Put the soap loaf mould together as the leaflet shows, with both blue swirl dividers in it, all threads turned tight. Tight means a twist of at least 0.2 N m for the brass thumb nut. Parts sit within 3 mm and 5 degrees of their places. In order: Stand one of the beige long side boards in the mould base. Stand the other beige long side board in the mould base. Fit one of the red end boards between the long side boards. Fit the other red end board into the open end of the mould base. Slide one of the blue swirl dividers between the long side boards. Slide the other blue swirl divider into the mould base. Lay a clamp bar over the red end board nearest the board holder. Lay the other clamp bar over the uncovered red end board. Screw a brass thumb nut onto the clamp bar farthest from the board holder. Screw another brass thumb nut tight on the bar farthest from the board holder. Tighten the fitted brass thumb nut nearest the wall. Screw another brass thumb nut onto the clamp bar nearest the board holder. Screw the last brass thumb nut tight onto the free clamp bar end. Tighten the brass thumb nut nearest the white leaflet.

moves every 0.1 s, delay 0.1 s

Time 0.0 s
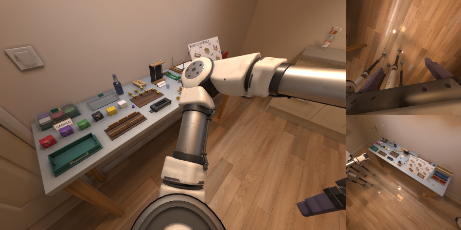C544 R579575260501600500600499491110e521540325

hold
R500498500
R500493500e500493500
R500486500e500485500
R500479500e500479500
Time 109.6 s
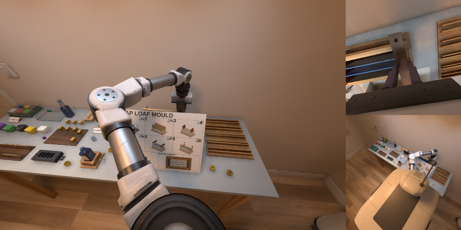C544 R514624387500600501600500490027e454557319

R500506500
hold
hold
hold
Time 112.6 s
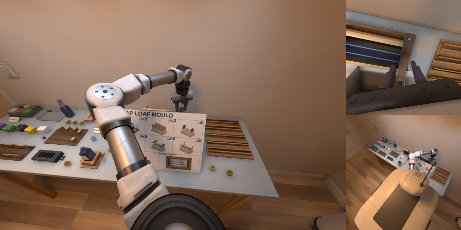C544 R514620386501600501595499532040e455554317

R493500496500478500500e497491494
R489500494500469500500e492496493
R486499492500461500500e488501492
R484500492500457500500e487499490
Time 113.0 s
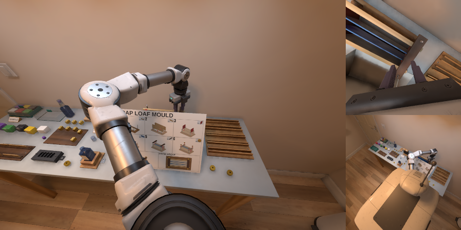C544 R510620384500600500574500567040e453551315

R484499491500457501500e486503490
R485498491500460501500e486504491
R487498492500468500500
R490497495500478500500
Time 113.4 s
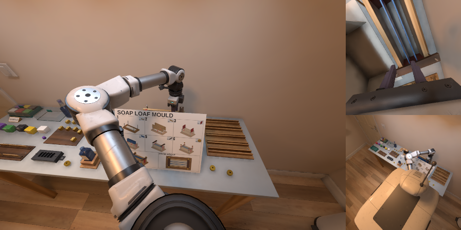C544 R504619381500600500524500597040e447553311

R495499497500488500500
hold
hold
hold
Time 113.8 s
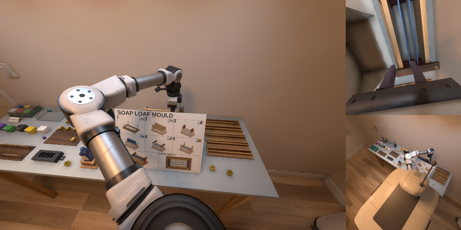C544 R502619379500600500509500600040e446551309

hold
B500503500
B500507500
B501513500
B502518500
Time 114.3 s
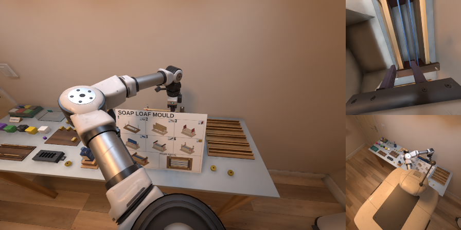C544 R502619379500600500510500600040e446551309

B503523500
B504527500
B504531501
B504535501
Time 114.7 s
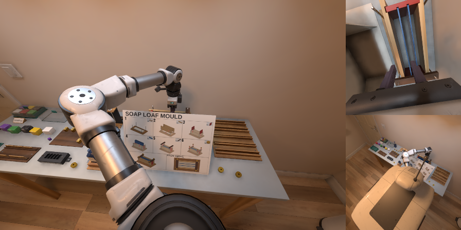C544 R502619380500600500510500600040e447551309

B505538500
B505540500
B505542500
B505544501
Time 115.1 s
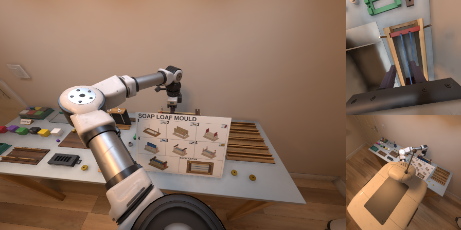C544 R502619379500600500510500600040e448551309

B506545500
B506545500
B506544500
B505543501
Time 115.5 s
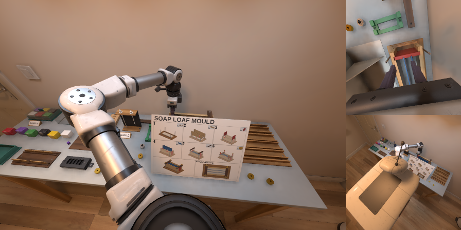C544 R502619379500600500510500600040e448551309

R500499500 B505541501
B504538500
B504535500
B504532500
